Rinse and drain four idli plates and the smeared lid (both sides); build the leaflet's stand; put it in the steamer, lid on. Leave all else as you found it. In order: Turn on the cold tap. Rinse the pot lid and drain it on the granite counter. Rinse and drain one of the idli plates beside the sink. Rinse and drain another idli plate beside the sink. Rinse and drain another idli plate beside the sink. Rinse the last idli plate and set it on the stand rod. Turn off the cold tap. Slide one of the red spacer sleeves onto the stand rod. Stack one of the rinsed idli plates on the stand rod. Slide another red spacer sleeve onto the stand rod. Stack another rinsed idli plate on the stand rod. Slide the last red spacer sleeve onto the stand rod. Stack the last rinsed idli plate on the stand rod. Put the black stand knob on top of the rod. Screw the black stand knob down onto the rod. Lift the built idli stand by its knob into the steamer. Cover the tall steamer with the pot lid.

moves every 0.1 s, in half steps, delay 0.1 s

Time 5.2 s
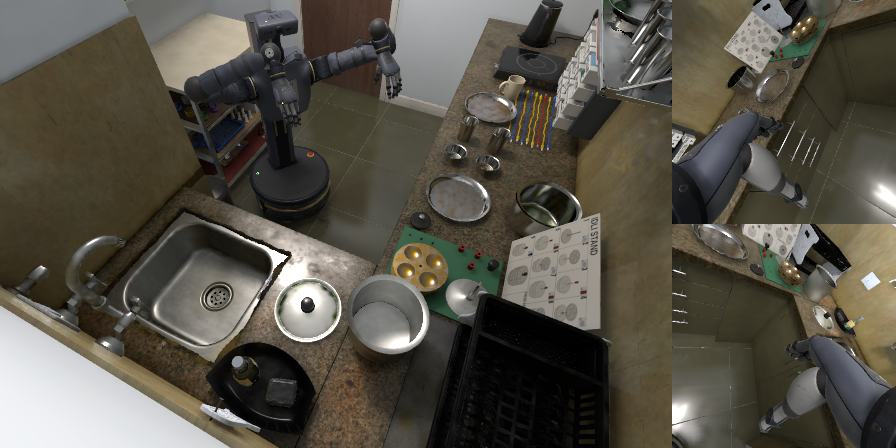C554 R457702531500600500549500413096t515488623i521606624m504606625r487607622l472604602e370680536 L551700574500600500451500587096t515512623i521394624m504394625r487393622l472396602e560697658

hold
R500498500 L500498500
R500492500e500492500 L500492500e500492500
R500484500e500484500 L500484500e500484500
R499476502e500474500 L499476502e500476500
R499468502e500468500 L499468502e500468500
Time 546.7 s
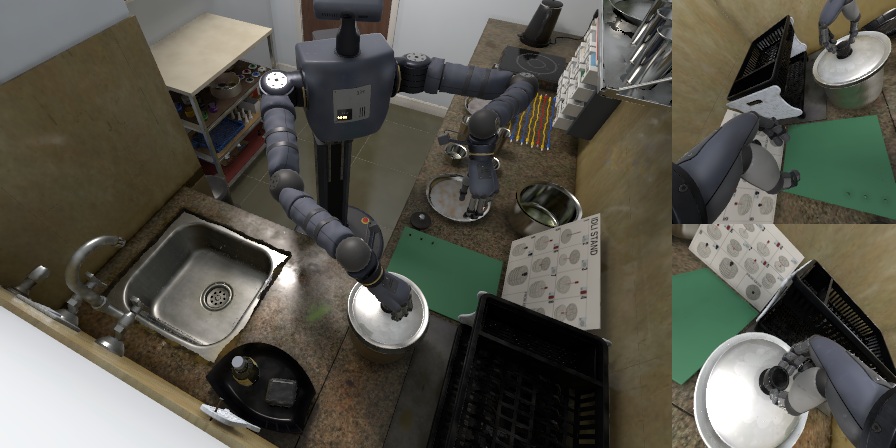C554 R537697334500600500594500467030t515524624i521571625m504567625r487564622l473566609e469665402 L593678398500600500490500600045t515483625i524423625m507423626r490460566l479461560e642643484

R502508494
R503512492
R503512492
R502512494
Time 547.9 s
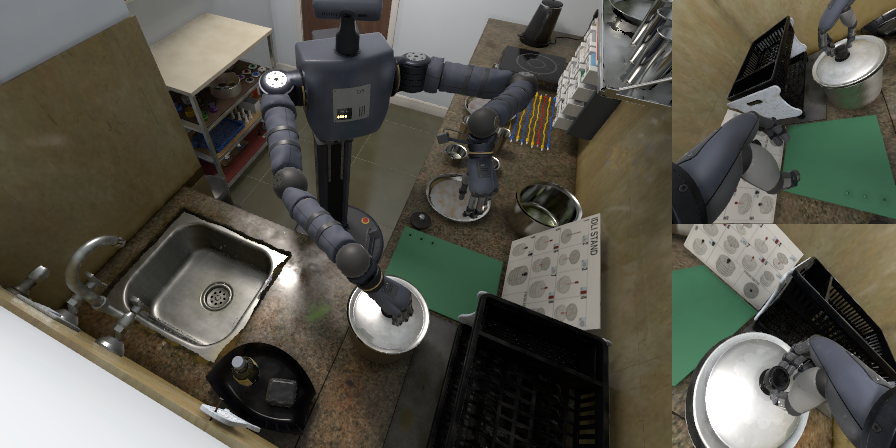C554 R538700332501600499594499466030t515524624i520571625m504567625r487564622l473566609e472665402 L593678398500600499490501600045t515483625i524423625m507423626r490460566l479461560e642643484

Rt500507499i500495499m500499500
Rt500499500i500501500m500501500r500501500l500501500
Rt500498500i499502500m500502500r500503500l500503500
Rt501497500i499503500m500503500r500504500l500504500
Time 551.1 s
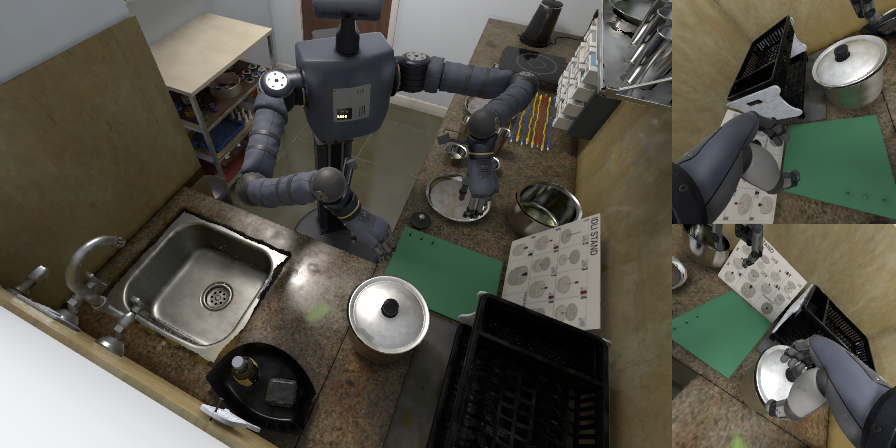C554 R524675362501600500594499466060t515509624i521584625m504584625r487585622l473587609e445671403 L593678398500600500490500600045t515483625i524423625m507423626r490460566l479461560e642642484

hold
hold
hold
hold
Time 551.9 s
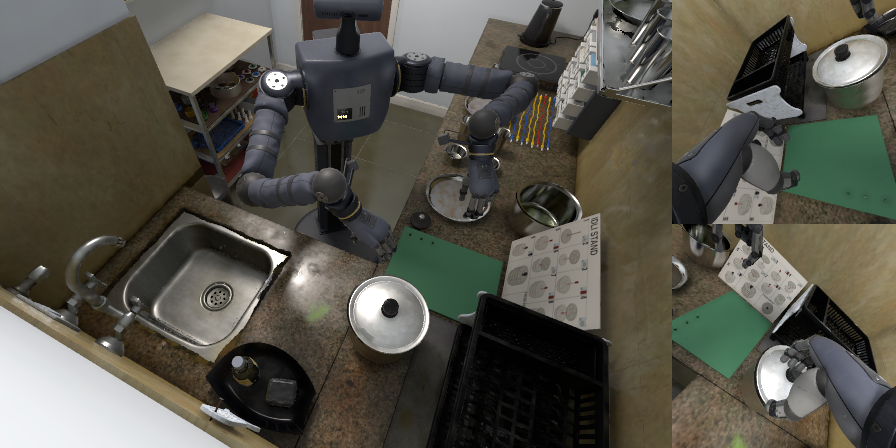C554 R525675362500600500594500466060t515509624i521584625m504584625r487585622l473587609e446671403 L593678398500600500490500600045t515483625i524423625m507423626r490460566l479461560e642642484

hold
hold
hold
hold
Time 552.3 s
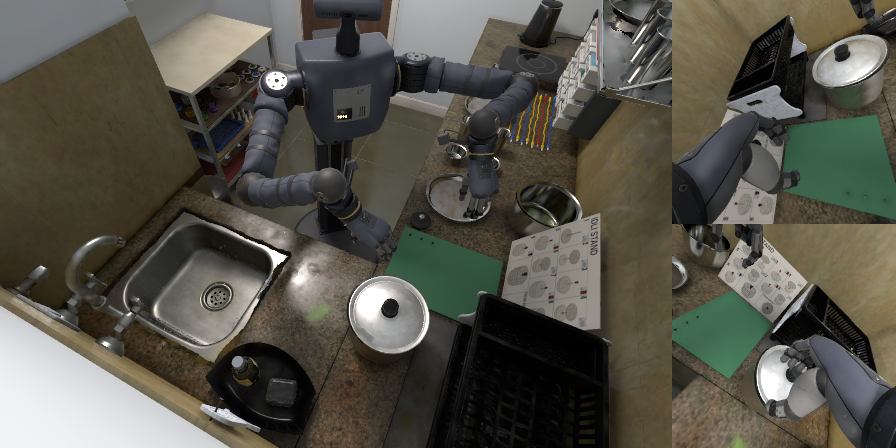C554 R525675362500600500594500466060t515509624i521584625m504584625r487585622l473587609e446671403 L593678398500600500490500600045t515483625i524423625m507423626r490460566l479461560e642642484

hold
hold
hold
hold
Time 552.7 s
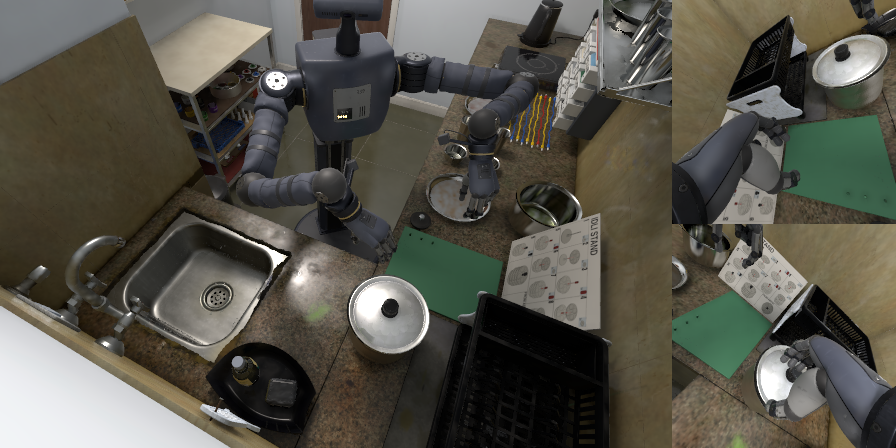C554 R525675362500600500594500466060t515509624i521584625m504584625r487585622l473587609e446671403 L593678398500600500490500600045t515483625i524423625m507423626r490460566l479461560e642642484

done
